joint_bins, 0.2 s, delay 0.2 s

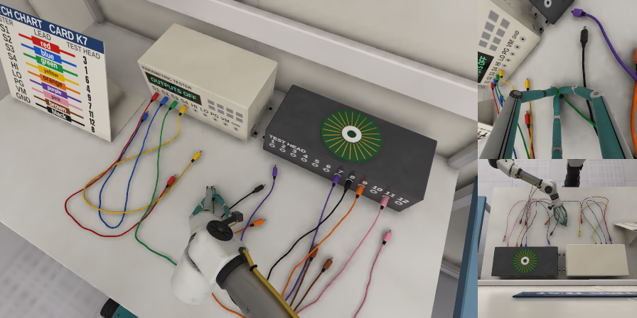R joints 120 58 -121 131 -131 45 65, 565 -108 14, 65 34 -68, -61 -32 -73, 8, tips 0 -8 198, 11 5 199, -11 5 199. Torso joints 253. Base. Camera 386 -288 724, 40 21 -89, 47 -88 0

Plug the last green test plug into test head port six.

146 131 129 127 155 131 112 0 128 128 128 128 128 128 128 128 128 128 128 128 128
